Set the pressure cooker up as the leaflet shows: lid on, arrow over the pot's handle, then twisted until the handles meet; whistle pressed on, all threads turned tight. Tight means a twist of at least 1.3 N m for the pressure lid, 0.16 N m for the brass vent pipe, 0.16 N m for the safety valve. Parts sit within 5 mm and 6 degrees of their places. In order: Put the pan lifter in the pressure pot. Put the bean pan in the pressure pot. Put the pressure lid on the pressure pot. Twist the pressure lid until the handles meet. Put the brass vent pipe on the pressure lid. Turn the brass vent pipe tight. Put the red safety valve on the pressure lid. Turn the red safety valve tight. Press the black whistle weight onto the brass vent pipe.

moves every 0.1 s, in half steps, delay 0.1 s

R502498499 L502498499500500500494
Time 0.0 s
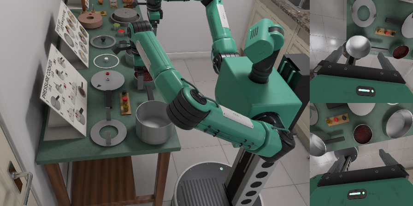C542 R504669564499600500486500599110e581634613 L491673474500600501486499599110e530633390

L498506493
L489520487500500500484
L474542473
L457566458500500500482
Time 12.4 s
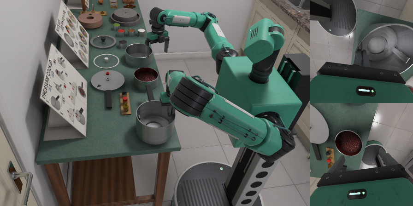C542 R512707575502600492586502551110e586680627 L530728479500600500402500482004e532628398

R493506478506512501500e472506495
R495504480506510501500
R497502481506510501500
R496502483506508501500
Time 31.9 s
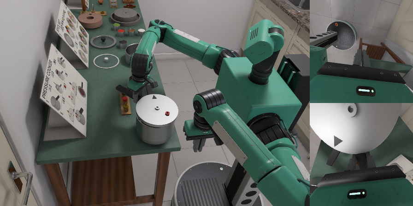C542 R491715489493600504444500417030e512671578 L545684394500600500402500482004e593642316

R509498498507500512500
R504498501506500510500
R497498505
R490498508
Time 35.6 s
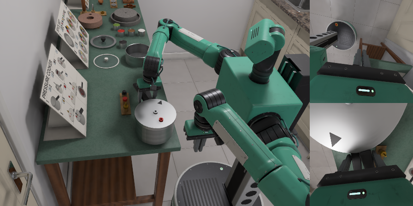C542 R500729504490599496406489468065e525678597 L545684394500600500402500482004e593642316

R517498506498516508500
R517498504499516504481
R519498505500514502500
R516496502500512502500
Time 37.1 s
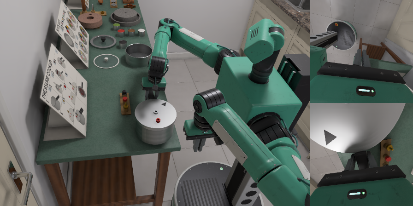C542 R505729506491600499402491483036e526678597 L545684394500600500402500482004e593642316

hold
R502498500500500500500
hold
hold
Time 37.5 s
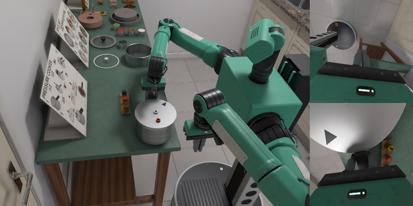C542 R505729506493600500402493483035e526678597 L545684394500600500402500482004e593642316

hold
hold
R502498499499500506521
R503498497497502503500
R504498499499502498500
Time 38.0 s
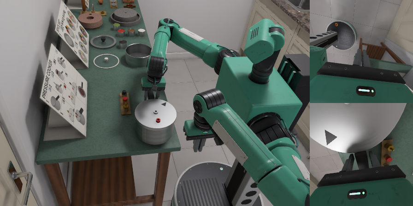C542 R506729505492600499402492484056e526678597 L545684394500600500402500482004e593642316

R504498501502500490500
R504498501502500490500
hold
hold
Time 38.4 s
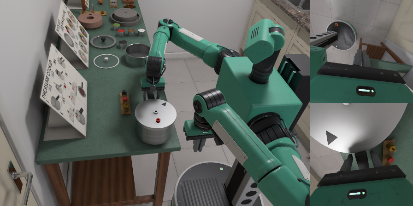C542 R506729505497600500401497484056e525678596 L545684394500600500402500482004e593642316

hold
R502482500
R502460500
R500430500500500498500
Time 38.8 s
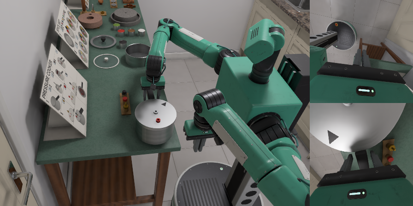C542 R506725505497600500401497484056e525677596 L545684394500600500402500482004e593642316

R494408500501496496496
R459422500501484496500
R421458501500470498492e483488479
R404514503500460498500e480512481
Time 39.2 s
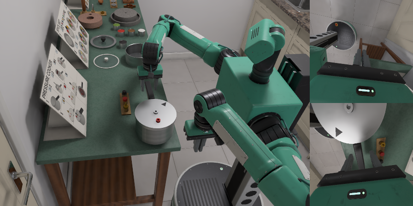C542 R498710505500600500404500473048e523672593 L545684394500600500402500482004e593642316

R406560503500456500500e480528481
R418584504500456500500
R431586503500458502497
R452566502500470502500
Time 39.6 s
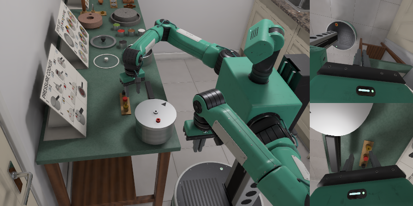C542 R479725506501600500417501444045e519678589 L545684394500600500402500482004e593642316

R471542501500482502500
R487520501500490502500
hold
hold
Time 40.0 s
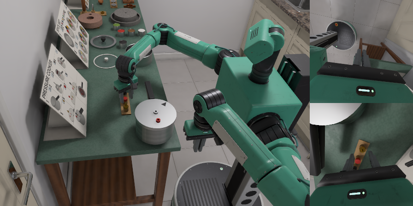C542 R475731506500600500423500437045e518681588 L545684394500600500402500482004e593642316

hold
R498508500
R496516499
R498520500
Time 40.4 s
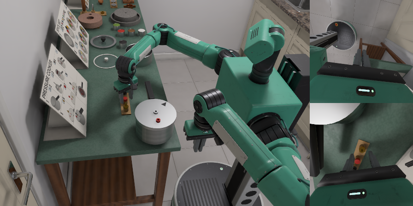C542 R474733506500600500422500437045e518682588 L545684394500600500402500482004e593642316

R500520500
R500528500
R502536500
R502534500
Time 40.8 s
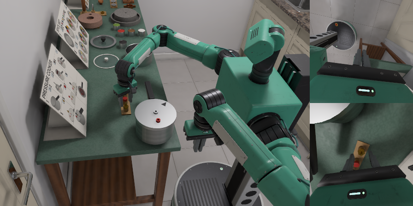C542 R474739506500600500422500437045e518685588 L545684394500600500402500482004e593642316

R502524500
R502514500
hold
hold
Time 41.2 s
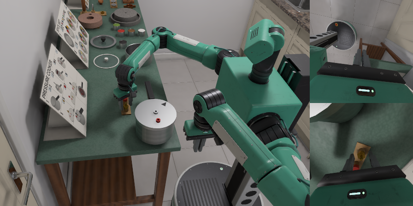C542 R474743506500600500422500437045e518687588 L545684394500600500402500482004e593642316

hold
R502498500500500500473
hold
hold
hold
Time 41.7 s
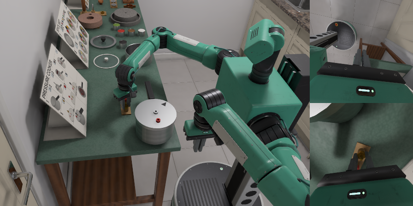C542 R474743506500600500422500437023e518686588 L545684394500600500402500482004e593642316

R502488500
R502474500500500500495
R502450499500498502500
R505426497500494500500e499464498
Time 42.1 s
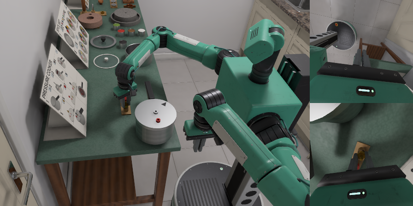C542 R474738506500600500423500437023e518684588 L545684394500600500402500482004e593642316

R510414494500478500500
R518418486500458500500
R528436480500438500500
R533456475500422500500
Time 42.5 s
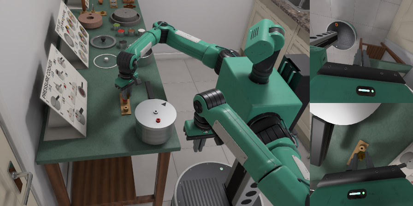C542 R478721503500600500444500417023e517677587 L545684394500600500402500482004e593642316

R536472472500414498500
R536478472500414498500
R538478473498412500500
R538476473498412500500e491490485
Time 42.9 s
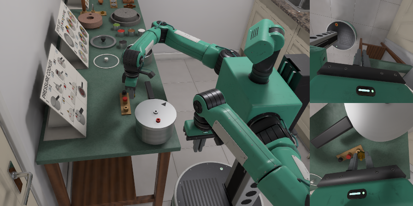C542 R485716497500600500505500400023e515676584 L545684394500600500402500482004e593642316

R538476471498412500500
R538476473500412500500
R538476473500412498500
R536476472499412498500
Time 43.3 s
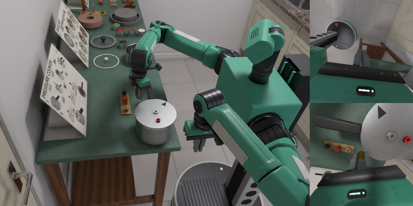C542 R493711491500600501565501424023e513674579 L545684394500600500402500482004e593642316

R536478472498412500500
R538478473498414500500e488488474
R538480473500412500500e491470477
R538488473500412500500e491474477
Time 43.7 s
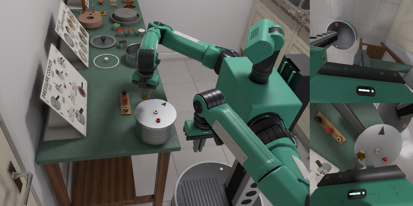C542 R500707484499600500598501480023e510671575 L545684394500600500402500482004e593642316

R538498473499414498500e489492477
R538506473499416498500
R535510476498424500500
R530510479500436500500
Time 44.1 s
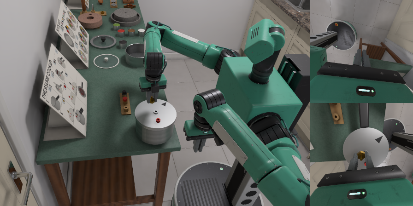C542 R508708478500600500591500541023e508671569 L545684394500600500402500482004e593642316

R522506485500452500500
R515504491500468500500
R509502496498484500500
R506500500498494500500
